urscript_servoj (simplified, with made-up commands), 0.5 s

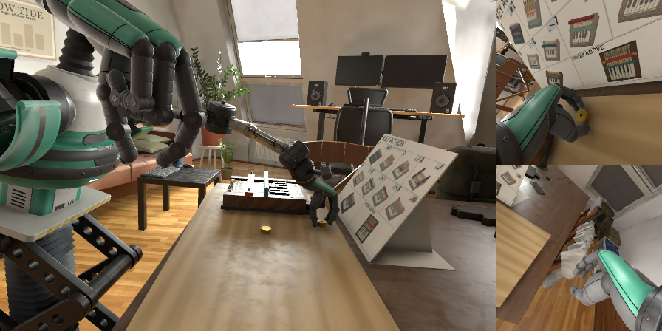R joints 146 97 -95 123 -91 91 -154, 420 -383 303, 1 0 -100, 100 -1 1, 22, tips 15 28 124, 24 65 125, 6 65 125, -10 40 66, -22 39 59. L joints 98 41 -98 86 47 -77 93, 652 241 25, 2 3 -100, -78 -62 -3, 33, tips 15 -23 124, 24 -71 125, 7 -71 125, -10 -40 66, -21 -39 60. Torso joints 165. Base. Camera 545 -659 352, -12 97 -20, 99 14 5
right: servoj([2.5505, 1.6989, -1.6592, 2.1517, -1.5832, 1.5827, -2.6818])
right: rq_move(197)
right: set_thumb([0.015, 0.028, 0.124])
right: set_index([0.024, 0.065, 0.125])
right: set_middle([0.006, 0.065, 0.125])
right: set_ring([-0.010, 0.040, 0.066])
right: set_little([-0.022, 0.039, 0.059])
left: servoj([1.7078, 0.7201, -1.7187, 1.5073, 0.8195, -1.3509, 1.6264])
left: rq_move(166)
left: set_thumb([0.015, -0.023, 0.124])
left: set_index([0.024, -0.071, 0.125])
left: set_middle([0.007, -0.071, 0.125])
left: set_ring([-0.010, -0.040, 0.066])
left: set_little([-0.021, -0.039, 0.060])
set_torso([0.165])
set_base([0.000, 0.000, 0.0000])

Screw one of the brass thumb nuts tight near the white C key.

right: set_thumb([0.014, 0.028, 0.124])
right: set_little([-0.021, 0.039, 0.059])
left: servoj([1.7053, 0.7207, -1.7192, 1.5067, 0.8176, -1.3477, 1.6281])
left: rq_move(190)
left: set_thumb([0.015, -0.028, 0.124])
left: set_index([0.024, -0.068, 0.125])
left: set_middle([0.007, -0.067, 0.125])
left: set_little([-0.022, -0.039, 0.060])
